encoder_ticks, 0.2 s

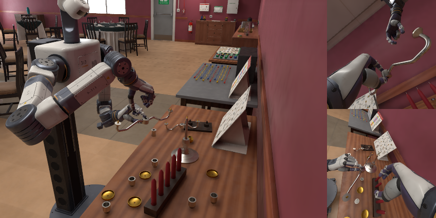R joints 66 57 -43 113 99 -81 0, 472 -182 391, -13 12 -98, 56 83 2, 44, tips 15 17 124, 24 77 125, 6 77 125, -10 40 66, -21 39 60. L joints -8 6 -55 114 -111 -46 92, 428 -51 268, 97 -11 -24, -24 2 -97, 7, tips 16 -31 125, 17 -61 125, 7 -45 63, -10 -43 56, -22 -42 51. Torso joints 719. Base. Camera 842 -1004 769, -29 87 -40, 95 32 2
2799,2694,1558,3337,3175,1124,2051,44,15,17,124,24,77,125,6,77,125,-10,40,66,-21,39,60,1959,2118,1421,3347,780,1523,3098,7,16,-31,125,17,-61,125,7,-45,63,-10,-43,56,-22,-42,51,719,0,0,2048

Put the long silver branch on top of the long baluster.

2798,2649,1557,3294,3220,1100,1952,45,15,17,124,23,77,125,7,77,125,-10,40,67,-21,39,60,1959,2119,1420,3348,779,1523,3099,0,20,-61,113,20,-34,114,7,-45,63,-10,-44,55,-22,-42,51,719,0,0,2048
